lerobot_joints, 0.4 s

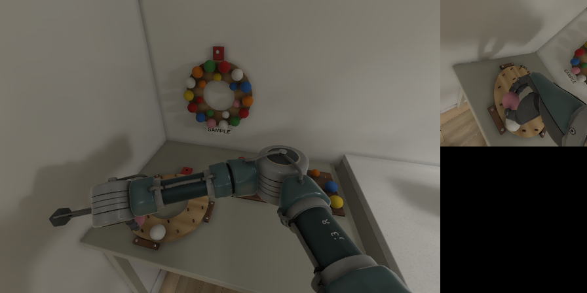R joints 85 4 -93 101 47 -87 89, 484 183 82, 1 0 -100, 99 17 1, 36, tips 15 20 124, 24 72 125, 6 72 125, -10 43 56, -22 42 51. Torso joints 672. Base. Head -7 36. Camera 141 -12 559, 81 -10 -58, -13 -99 0
{"j1.pos": 84.8, "j2.pos": 4.0, "j3.pos": -92.6, "j4.pos": 100.9, "j5.pos": 46.8, "j6.pos": -87.1, "j7.pos": 89.1, "grip.pos": 38, "thumb_x.pos": 14.6, "thumb_y.pos": 20.4, "thumb_z.pos": 124.1, "index_x.pos": 24.1, "index_y.pos": 71.8, "index_z.pos": 125.4, "middle_x.pos": 5.9, "middle_y.pos": 71.7, "middle_z.pos": 125.2, "ring_x.pos": -10.4, "ring_y.pos": 43.2, "ring_z.pos": 55.7, "little_x.pos": -21.9, "little_y.pos": 41.7, "little_z.pos": 50.6, "t1.pos": 671.7, "forward.pos": 0.0, "left.pos": 0.0, "turn_left.pos": 0.0, "pan.pos": -7.4, "tilt.pos": 35.5}

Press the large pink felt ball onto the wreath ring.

{"j1.pos": 82.3, "j2.pos": 4.4, "j3.pos": -94.6, "j4.pos": 100.5, "j5.pos": 43.8, "j6.pos": -85.4, "j7.pos": 89.8, "grip.pos": 22, "thumb_x.pos": 16.6, "thumb_y.pos": 33.4, "thumb_z.pos": 122.1, "index_x.pos": 23.2, "index_y.pos": 64.8, "index_z.pos": 124.2, "middle_x.pos": 5.8, "middle_y.pos": 66.4, "middle_z.pos": 123.8, "ring_x.pos": -10.6, "ring_y.pos": 43.5, "ring_z.pos": 55.5, "little_x.pos": -21.5, "little_y.pos": 41.6, "little_z.pos": 50.6, "t1.pos": 671.7, "forward.pos": -0.1, "left.pos": 0.1, "turn_left.pos": 0.0, "pan.pos": -7.4, "tilt.pos": 35.5}
